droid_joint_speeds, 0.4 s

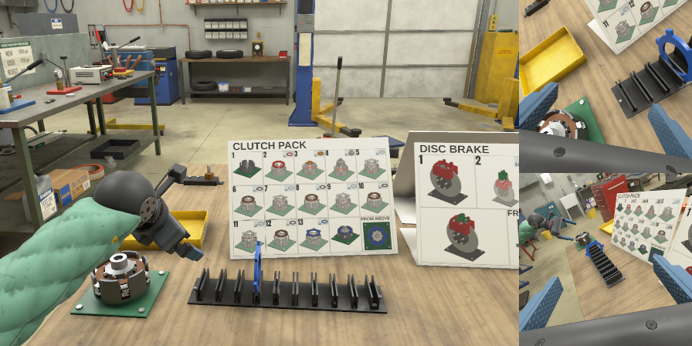R joints 61 57 -34 121 -76 48 -2, 702 -168 1122, 39 89 -22, 90 -42 -14, 110. L joints 63 82 -48 111 -100 58 -22, 774 536 974, 72 -20 -66, -60 -66 -45, 110. Torso joints 462. Base. Camera 61 390 1359, 94 -2 -35, -2 -100 -1

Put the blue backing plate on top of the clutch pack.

[-0.02, 0.01, 0.00, 0.01, 0.00, -0.01, -0.01, 0.00, 0.19, -0.31, -0.08, 0.22, -0.37, 0.67, -0.09, 0.00, 0.011, 0.000, 0.000, 0.000]
